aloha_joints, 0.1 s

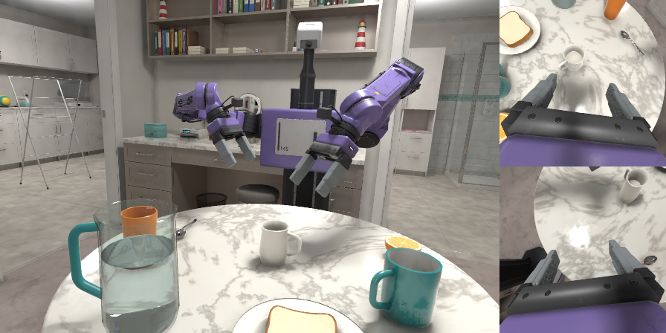R joints 109 43 83 91 101 79 -58, 551 -75 171, 9 57 -82, 99 -16 0, 94. L joints 139 20 25 81 2 -40 151, 669 142 155, 45 -43 -78, -70 -71 -1, 94. Torso joints 564. Camera 1338 255 329, -91 -35 -21, -36 93 3
[2.417, 0.351, 0.442, 1.408, 0.031, -0.706, 2.629, 1.00, 1.899, 0.751, 1.453, 1.596, 1.770, 1.374, -1.012, 1.00, 0.564]

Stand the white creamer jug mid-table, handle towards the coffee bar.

[2.428, 0.354, 0.437, 1.418, 0.035, -0.716, 2.632, 1.00, 1.899, 0.751, 1.453, 1.596, 1.769, 1.373, -1.011, 1.00, 0.564]
